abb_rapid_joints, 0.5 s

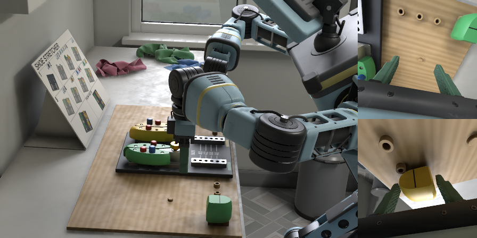R joints 138 45 -115 123 83 -100 -13, 438 -293 41, 4 -49 -87, 100 -1 5, 73. L joints 131 48 -89 106 -83 95 -122, 507 233 117, 0 0 -100, 0 100 0, 72. Torso joints 324. Base. Camera 485 1466 757, 3 -92 -39, -100 -5 3
T_ROB_R: MoveAbsJ [138.5,44.6,-115.3,122.9,82.6,-100.4,-12.7], vmax, fine, tool0;
T_ROB_R: g_MoveTo 73.2;
T_ROB_L: MoveAbsJ [131.0,47.6,-89.3,105.5,-82.6,95.3,-121.6], vmax, fine, tool0;
T_ROB_L: g_MoveTo 72.3;
Set_torso [324.3];
Set_base [0.0,0.0,0.0];

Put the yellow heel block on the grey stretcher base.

T_ROB_R: MoveAbsJ [139.2,45.2,-114.6,123.1,83.5,-100.7,-13.2], vmax, fine, tool0;
T_ROB_R: g_MoveTo 50.3;
T_ROB_L: MoveAbsJ [131.1,47.6,-89.3,105.6,-82.6,95.3,-121.6], vmax, fine, tool0;
